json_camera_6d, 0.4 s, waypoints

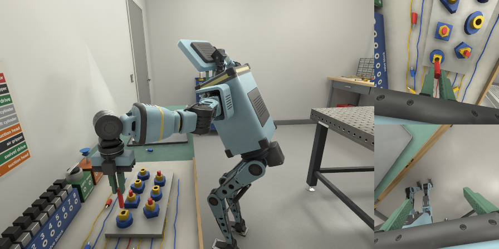R 184 -352 1584, 4 94 33, 49 -30 82, 110. L -208 196 615, 3 94 33, 100 -2 -5, 11. Base. Camera 528, -4 -94 -33
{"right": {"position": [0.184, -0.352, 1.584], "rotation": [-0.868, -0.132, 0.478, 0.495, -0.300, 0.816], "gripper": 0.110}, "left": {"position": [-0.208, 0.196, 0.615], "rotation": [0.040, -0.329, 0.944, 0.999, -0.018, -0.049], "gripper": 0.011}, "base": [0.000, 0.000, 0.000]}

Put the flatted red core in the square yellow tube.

{"right": {"position": [0.184, -0.352, 1.584], "rotation": [-0.868, -0.132, 0.478, 0.495, -0.300, 0.816], "gripper": 0.110}, "left": {"position": [-0.208, 0.219, 0.625], "rotation": [0.033, -0.334, 0.942, 0.999, -0.027, -0.044], "gripper": 0.000}, "base": [0.000, 0.000, 0.000]}
